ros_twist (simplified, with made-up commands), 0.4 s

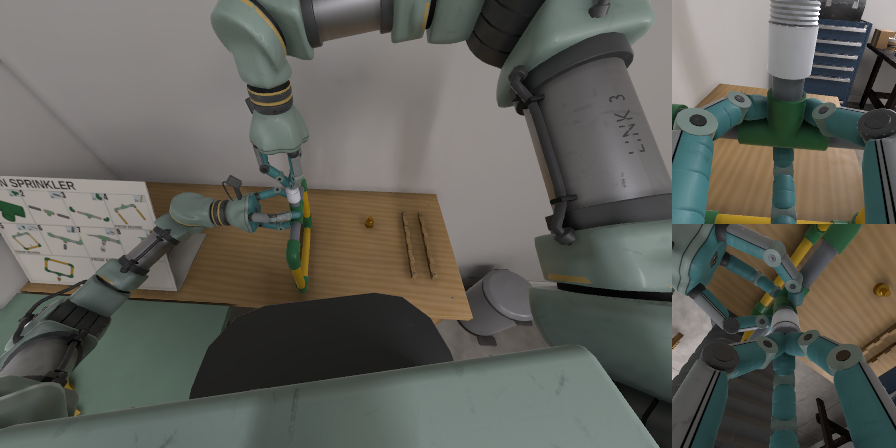R 447 44 297, 1 0 -100, 1 -100 0, 0, tips 0 -5 146, 4 4 146, -5 3 146. L 448 45 202, -6 -100 -4, -83 3 56, 29, tips 0 22 146, 20 -8 146, -20 -12 145. Base. Head -7 53. Camera 97 -8 603, 60 -7 -80, -12 -99 0

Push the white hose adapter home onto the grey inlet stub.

right_twist: {linear: {x: 0.001, y: 0.002, z: 0.008}, angular: {x: 0.02, y: -0.02, z: 0.00}}
right_gripper: {position: 0.055}
right_thumb: {thumb_x: 0.000, thumb_y: 0.008, thumb_z: -0.009}
right_index: {index_x: -0.007, index_y: -0.006, index_z: -0.013}
right_middle: {middle_x: 0.008, middle_y: -0.004, middle_z: -0.015}
left_twist: {linear: {x: 0.001, y: 0.000, z: 0.001}, angular: {x: 0.00, y: 0.00, z: 0.00}}
left_gripper: {position: 0.014}
left_thumb: {thumb_x: 0.000, thumb_y: 0.000, thumb_z: 0.000}
left_index: {index_x: 0.000, index_y: 0.000, index_z: 0.000}
left_middle: {middle_x: 0.000, middle_y: 0.000, middle_z: 0.000}
cmd_vel: {linear: {x: 0.000, y: 0.000}, angular: {z: 0.000}}
head: {pan: 0.00, tilt: 0.00}
